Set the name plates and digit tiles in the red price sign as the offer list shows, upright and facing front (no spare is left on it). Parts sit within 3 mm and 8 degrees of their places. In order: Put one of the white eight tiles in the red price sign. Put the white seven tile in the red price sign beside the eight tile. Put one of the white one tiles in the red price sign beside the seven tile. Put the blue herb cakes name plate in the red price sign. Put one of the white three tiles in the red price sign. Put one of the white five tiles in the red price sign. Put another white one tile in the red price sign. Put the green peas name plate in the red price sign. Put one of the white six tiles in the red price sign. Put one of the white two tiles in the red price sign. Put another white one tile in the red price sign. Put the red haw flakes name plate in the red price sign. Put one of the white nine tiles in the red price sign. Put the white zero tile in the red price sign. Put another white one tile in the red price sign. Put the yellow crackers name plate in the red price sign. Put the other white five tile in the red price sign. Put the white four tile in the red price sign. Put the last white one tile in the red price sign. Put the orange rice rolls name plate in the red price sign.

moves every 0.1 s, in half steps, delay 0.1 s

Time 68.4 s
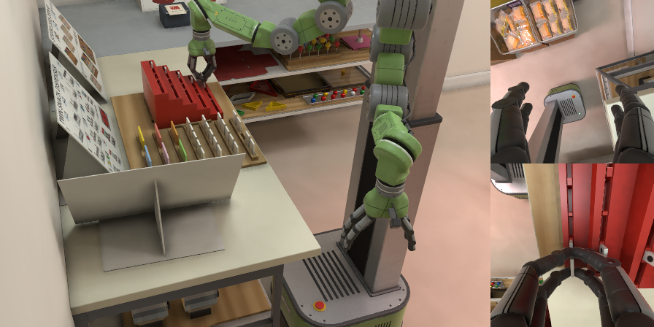C536 R462735698498600502406499467000t519494645i518505645m482508646r482492646e535684670 L578725481500600500400500500126t518574647i518426647m482426647r482574647e591678555

Rt500500499i500497498m500495497r500505497
Rt500493501i500507501m500505500r500496500
Rt500491502i500511502m500508501r500492501
Ri500511503m500508501r500492501
Ri500507501
Rt500498500m500502500r500498500
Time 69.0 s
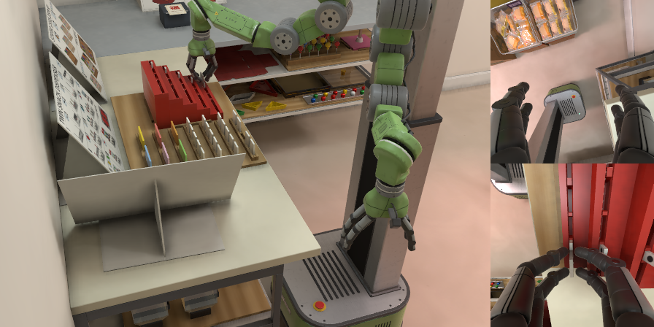C536 R462735697498600502406499467012t519486647i518513646m482514647r482486647e535684670 L578725481500600500400500500126t518574647i518426647m482426647r482574647e591678555

hold
R502494502i500501500
R502486500
R502474500
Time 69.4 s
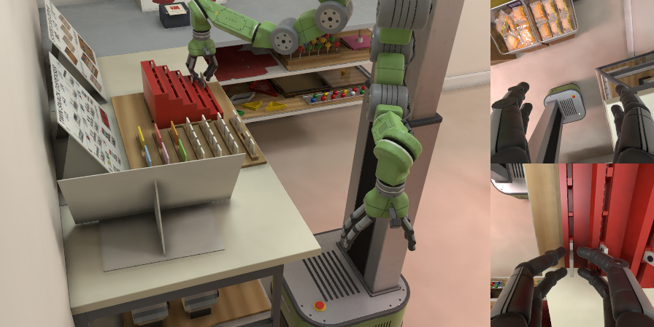C536 R462735698498600502406499467016t519484647i518516646m482516647r482484647e535684670 L578725481500600500400500500126t518574647i518426647m482426647r482574647e591678555

R504458496
R510454485
R518462464
R530478439
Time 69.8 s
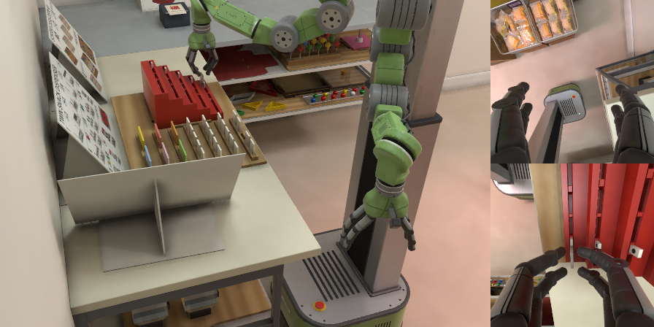C536 R463728696498600502406499467016t519484647i518516646m482516647r482484647e535681670 L578725481500600500400500500126t518574647i518426647m482426647r482574647e591678555

R539492415498500498500
R546502402
R549506396
R549506396
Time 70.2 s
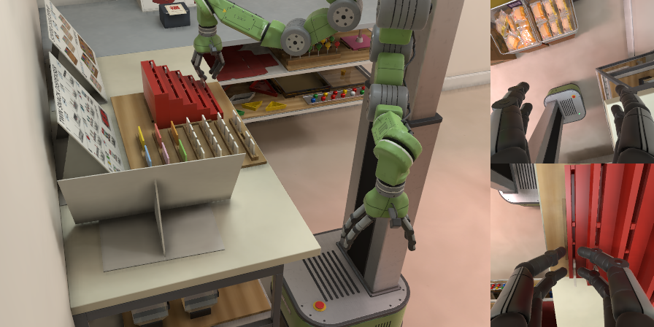C536 R470725681498600502406499467016t519484647i518516646m482516647r482484647e544682664 L578725481500600500400500500126t518574647i518426647m482426647r482574647e591678555

R549508396
R548508398
R549508394e541504494
R549508396
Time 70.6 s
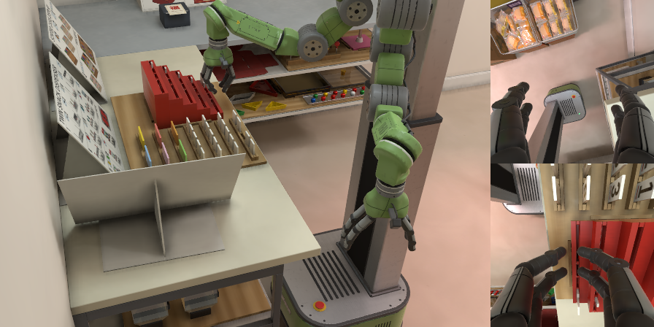C536 R479727659498600502406499467016t519484647i518516646m482516647r482484647e554685660 L578725481500600500400500500126t518574647i518426647m482426647r482574647e591678555

R549506396496500498500
R549508396
R547508396
R547506396
